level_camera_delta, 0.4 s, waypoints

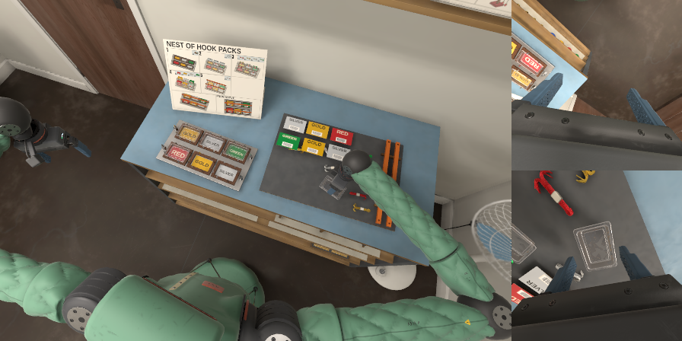R 335 936 322, 0 100 1, -62 1 -78, 74. L -570 708 332, 0 100 0, -98 0 -17, 110. Base. Camera 1000, 2 93 37, 100 -2 0

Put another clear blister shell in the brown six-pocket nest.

R499533501499500500500 L500500500 B500500500
